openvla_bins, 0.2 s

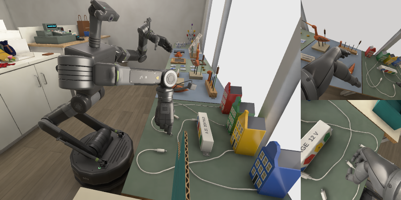R 88 117 653, 18 61 77, -17 79 -59, 12, tips 17 28 107, 17 66 108, 6 44 74, -10 40 66, -21 39 60. L 91 -350 1005, 18 89 -41, -96 8 -26, 96, tips 15 12 123, 21 -106 124, 4 -106 125, -13 -107 122, -28 -104 102. Base. Camera 456, 1 -88 -48

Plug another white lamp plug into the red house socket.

107 133 118 127 128 125 32 128 128 128 128 128 128 128 128 128 128 128 128 128 128 128 128 128 128 128 128 128 255 128 128 128 128 128 128 128 128 128 128 128 128 128 128 128 128 128 128
